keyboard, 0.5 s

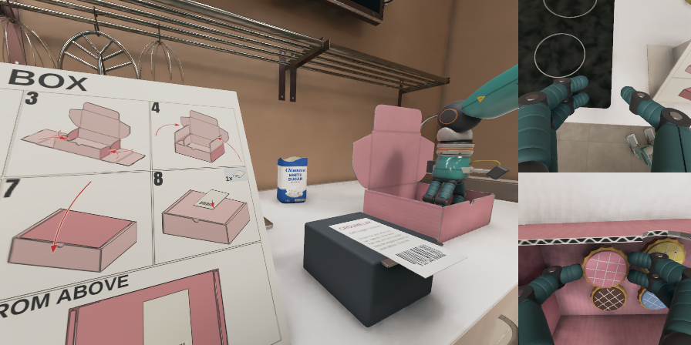R 454 169 442, 1 100 0, -90 1 -43, 48, tips 0 -32 132, 12 33 135, -12 33 135. L -468 15 -96, -28 76 59, 90 -1 44, 38, tips 0 28 145, 12 -27 146, -12 -27 147. Base. Head -46 8. Camera 1098, 0 14 99, 100 0 0

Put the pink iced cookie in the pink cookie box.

R> f5 thumb 0 -5 2 index 0 3 2 middle 0 4 2 L> x1
